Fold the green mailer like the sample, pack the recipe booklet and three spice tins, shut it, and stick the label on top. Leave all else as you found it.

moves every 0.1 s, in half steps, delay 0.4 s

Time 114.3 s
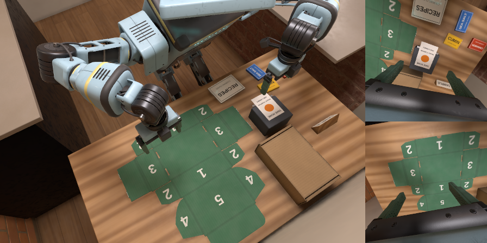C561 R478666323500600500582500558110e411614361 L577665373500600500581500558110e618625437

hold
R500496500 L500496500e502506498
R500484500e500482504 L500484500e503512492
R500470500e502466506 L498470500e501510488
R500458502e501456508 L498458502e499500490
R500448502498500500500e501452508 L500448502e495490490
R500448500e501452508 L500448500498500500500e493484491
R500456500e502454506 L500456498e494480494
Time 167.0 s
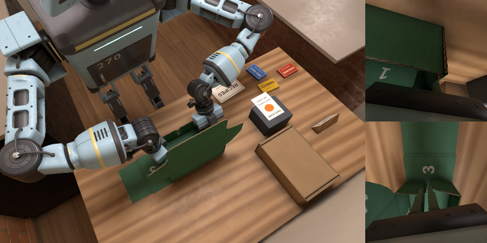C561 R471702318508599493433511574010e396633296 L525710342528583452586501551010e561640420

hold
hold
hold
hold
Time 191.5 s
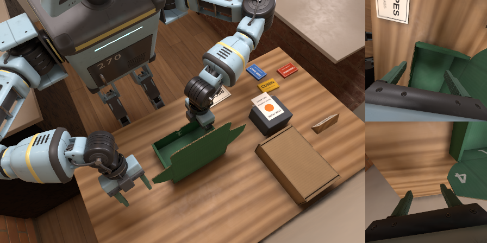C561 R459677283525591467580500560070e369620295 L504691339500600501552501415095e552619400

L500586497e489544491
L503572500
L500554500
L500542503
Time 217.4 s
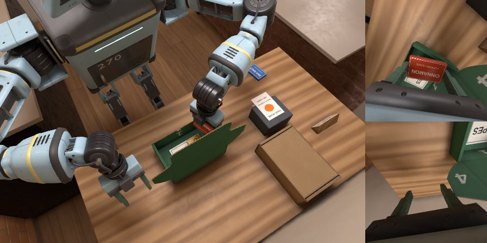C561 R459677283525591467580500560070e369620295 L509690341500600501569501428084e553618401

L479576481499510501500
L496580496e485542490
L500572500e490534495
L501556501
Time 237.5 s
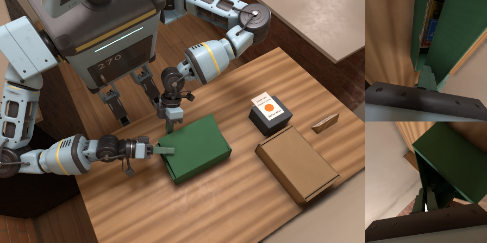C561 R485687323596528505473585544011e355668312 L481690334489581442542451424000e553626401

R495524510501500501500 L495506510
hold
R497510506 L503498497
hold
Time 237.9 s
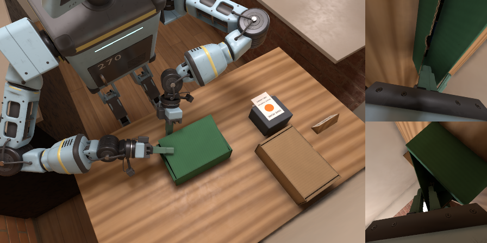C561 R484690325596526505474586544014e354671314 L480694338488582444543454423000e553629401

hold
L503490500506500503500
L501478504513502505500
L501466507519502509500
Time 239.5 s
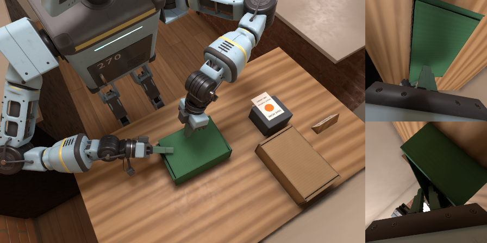C561 R483692326596526505474586544014e354672315 L499684334478594474546486412000e557618408

R497498500
R477494499
R453486497
R432482495
R425476493
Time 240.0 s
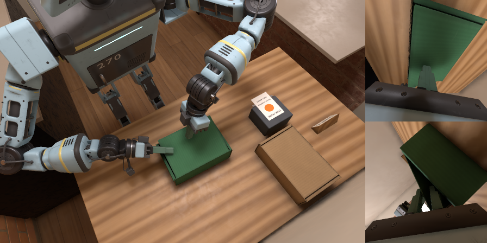C561 R483692326596528505473586544020e354671315 L499687334479594474546486412000e557619408

R441482487505506506500
R465486478511512515500 L500500500501500501500
R487488466516520526500
R499486458520526533500 L500504500
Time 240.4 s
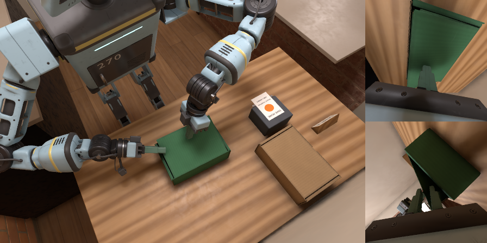C561 R472689325596528505473586544020e341663316 L499687334479594473546485412000e557619408

R503488459521528535500 L499514501
R503490459521528538497 L497526506e499506496
R510492469523524539500 L497532506
R518496484524518538493 L497532506
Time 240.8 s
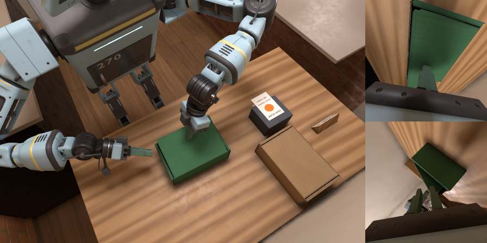C561 R466686319591541497467577555020e340657313 L499687334478594474546486412000e557620408

R530500502527512538500 L498528504
R536506515530508541496 L498526504
R539506521528508542500 L499524501
R537504523528506542494 L499520501
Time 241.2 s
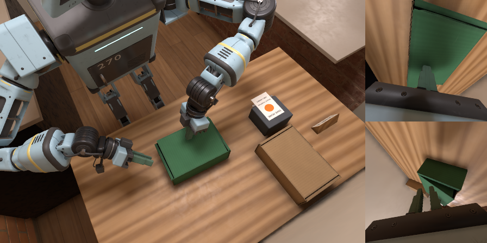C561 R467684312575566490461556573012e352655306 L498692335478594474546486412000e557622408

R533502521526506536500 L499512501
R529502517523506531500 L499504501
R521502511516504523500 L499484501
R514500506511502515500 L503460503501500499510
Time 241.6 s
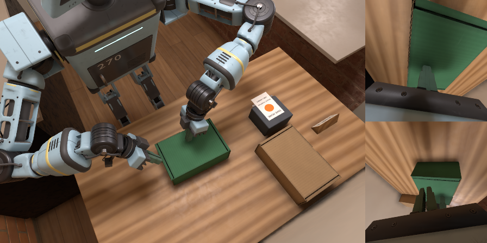C561 R475685315551586502454525585000e376654300 L498697336479594474546486412000e557624407

R507500504507500507500 L517440506496498496507
L533440515492496491517e517456536
L575466534482490481500e532464572
L614494552474486469528
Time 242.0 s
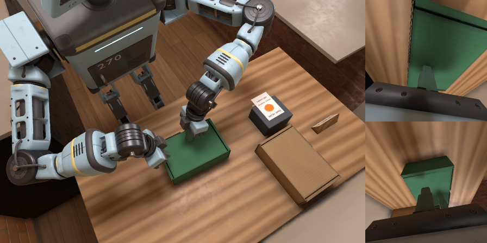C561 R481685318532594514454502589000e389652300 L498695336478594474546486412000e557623408

L631504564469484464500
L635502568469482464516
L634494567467482465500
L634490567469484464515e506526645
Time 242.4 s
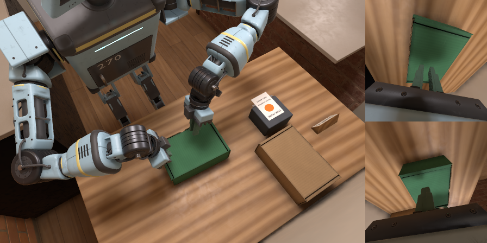C561 R481685318530594516454499589000e390652300 L510685341491593464548472417026e563616423

L632484571469484464500e491524645
L626478574469482464512e478524644
L609476576471484466500
L592476572476486471505
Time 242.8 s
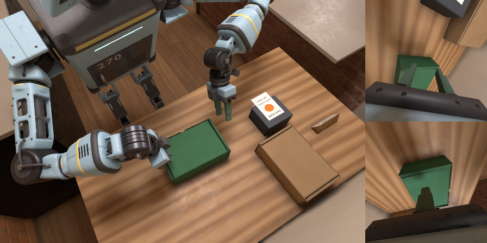C561 R481685318530594516454500589000e390652300 L543685358524577442545438436062e568621454

L567482557481490480500
L545486537486494485500
L525494518
L507498504497498497500
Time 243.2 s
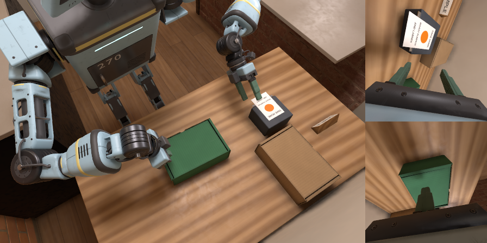C561 R481685318531594516454500589000e390652300 L565680373546558432535418454079e561626483

hold
hold
L494516511496502496490
L488532522489502491474
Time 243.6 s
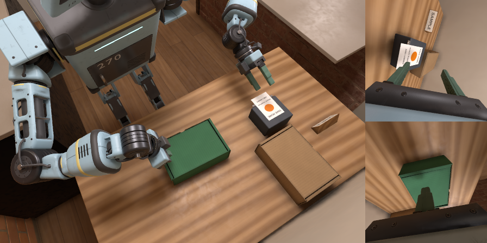C561 R481685318530594516454500589000e390652300 L573678380553547430529412463079e557627490

L485544528485502490500
L484552526482504487483
L488558517481504485500
L497556506482502487491
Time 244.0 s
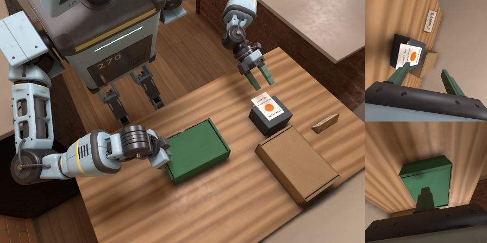C561 R481685318530594516454500589000e390652300 L572680382555544429526410465065e557628491

L505542490485502490500
L512528481486500491492
L518516472490500493500e513524461
L521512472492500494500
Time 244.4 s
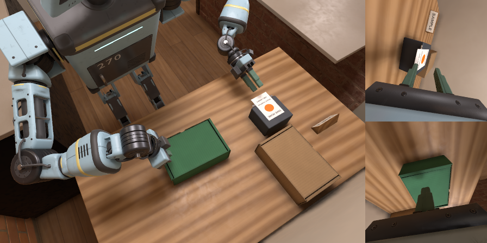C561 R481685318530594516454500589000e390652300 L570692386557528422517404477034e559631486

L512506483
L503502494
hold
L500500500501500499476
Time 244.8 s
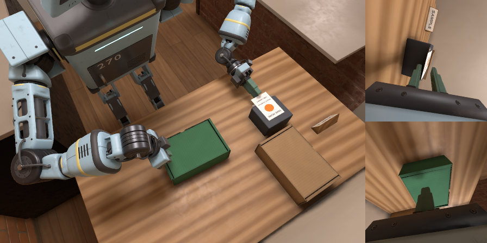C561 R481685318530594516454500589000e390652300 L572697381557517420510401486024e562636477

hold
hold
hold
L501502501
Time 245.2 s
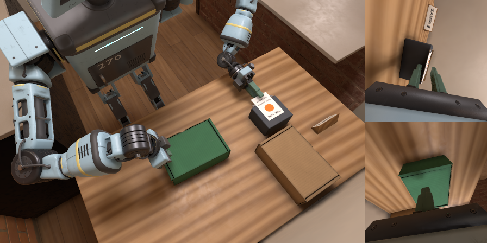C561 R481685318530594516454500589000e390652300 L573698380558516420509401487024e562637476

L500488503499500501500
L497468506496500498500
L488450517494500497500
L482442525493500496500
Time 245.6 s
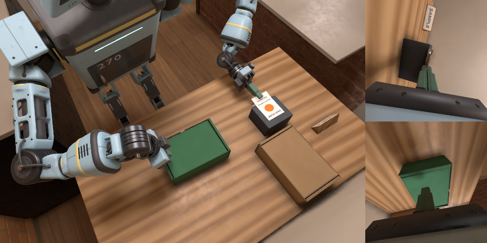C561 R481685318530594516454500589000e390652300 L573697380558515420508401487000e562637476

L482448525494500497500
L487458521496500498500
L491474511
hold
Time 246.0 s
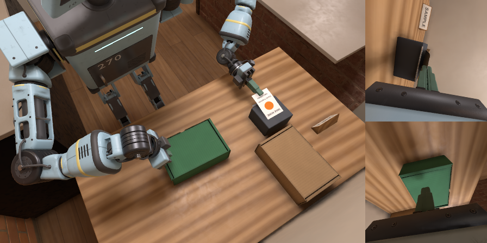C561 R481685318530594516454500589000e390652300 L572689382558512419506401490000e560633484

L500500500
hold
hold
hold
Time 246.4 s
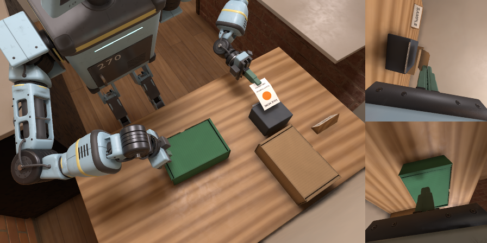C561 R481685318530594516454500589000e390652300 L569682386558509419505400493000e558631489

L490498490500508500500
L478496477500516500500
L465494462500528500500
L452492449500538500500
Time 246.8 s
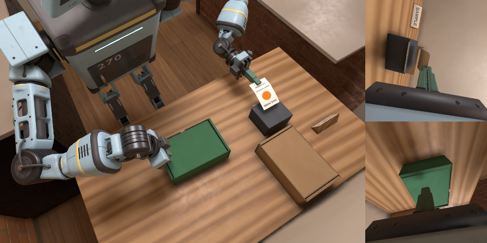C561 R481685318530594516454500589000e390652300 L569682386558509419505400493000e558631489

L441490437500548500500
L432490430499556501500
L426488427499558501500
L427490431500558500500e520502451
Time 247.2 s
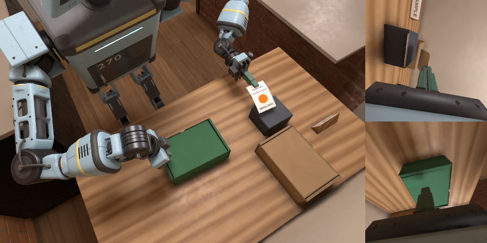C561 R481685318530594516454500589000e390652300 L563681380545509411504400492000e558631488

L442494444500548500500
L456496459501536501500
L461496468501530501500
L463494466500532500500
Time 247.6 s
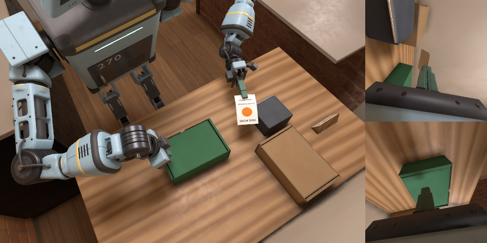C561 R481685318530594516454500589000e390652300 L548679364505508400500400492000e562632480

L455498457500540500500e520482424
L444500449500550500500
L440504447500558500500
L441510451500560500500
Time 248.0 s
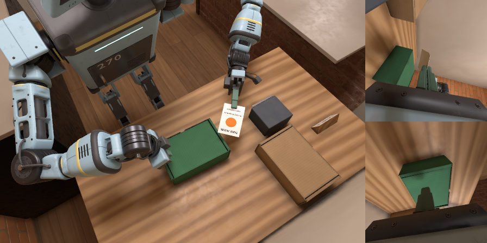C561 R481685318530594516454500589000e390652300 L539677355477508403498400492000e565632471

L449514457500558500500
L456518462501554501500
L456524465503540497500
R501500501 L456530467503524494500
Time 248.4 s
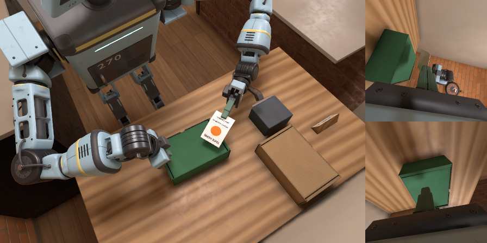C561 R481685318530594516454500589000e390652300 L527678344442508419495400493000e568626445

R511508509500502500500 L461536473506512492500
R523518516 L471542481508504488500
R535528525500502500500 L486542491509500486500
R542534527 L499538499509498486500
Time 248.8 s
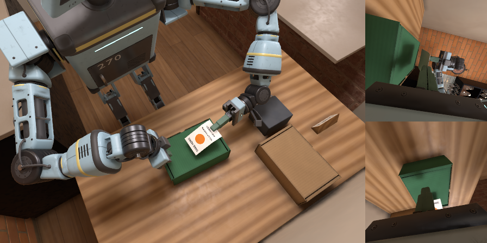C561 R481685318530594516454500589000e390652300 L516683336418511444491401494000e563626422

R535536522 L501522501
R522534515500502500500 L501508501502500496500
R512532508 L501500501501500499500
R510530505
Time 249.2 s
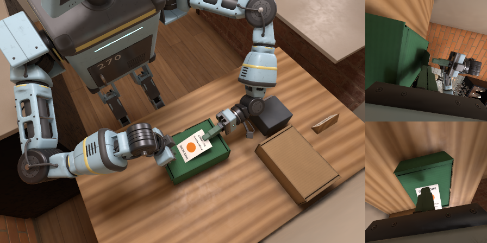C561 R487690322531594516455499589000e397655302 L511691332417521448482402489000e561626416

R506518503499500499500 L500500500
hold
hold
hold
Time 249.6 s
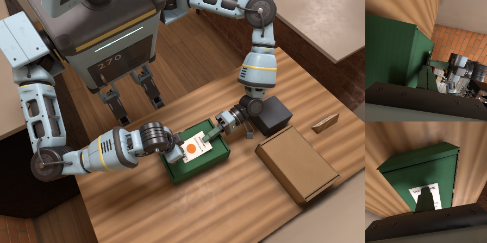C561 R492697325531594516456499590000e400658304 L512693333418524448480403487000e561626416

L500500500501500501514
hold
hold
R501510501
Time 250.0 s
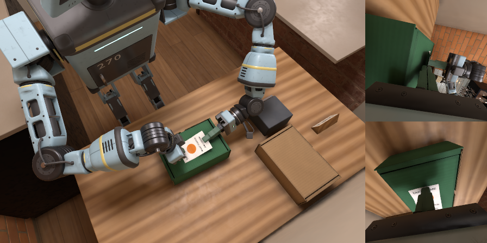C561 R492697325531594515456500590000e400659304 L512693333418524448479403487000e561626416

hold
L508502503
L517502509
L525502515
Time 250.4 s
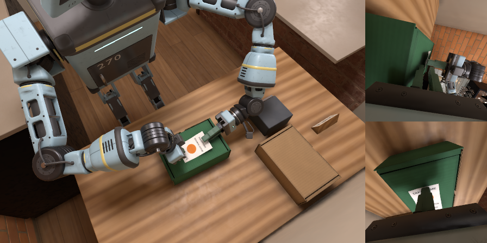C561 R492697325531594515456501590000e400659304 L512693333418524448480403487014e561626416

L529500517501500499503
L536496518501498499500
L543490523500492500510
R500500500 L546476520500482500500
